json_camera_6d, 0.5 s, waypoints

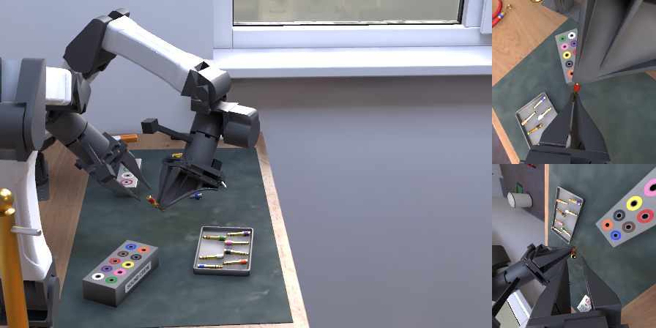R -185 46 1386, 59 60 54, -65 75 -12, 23. L -151 69 1416, -29 94 -19, -65 -5 76, 5. Camera 767, 1 -90 -43
{"right": {"position": [-0.185, 0.046, 1.386], "rotation": [0.478, 0.281, -0.833, -0.655, 0.745, -0.125], "gripper": 0.023}, "left": {"position": [-0.151, 0.069, 1.416], "rotation": [-0.702, -0.347, -0.622, -0.648, -0.050, 0.760], "gripper": 0.005}}

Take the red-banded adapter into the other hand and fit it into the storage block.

{"right": {"position": [-0.174, 0.057, 1.391], "rotation": [0.479, 0.287, -0.829, -0.655, 0.746, -0.120], "gripper": 0.023}, "left": {"position": [-0.151, 0.069, 1.416], "rotation": [-0.703, -0.346, -0.621, -0.648, -0.050, 0.760], "gripper": 0.000}}
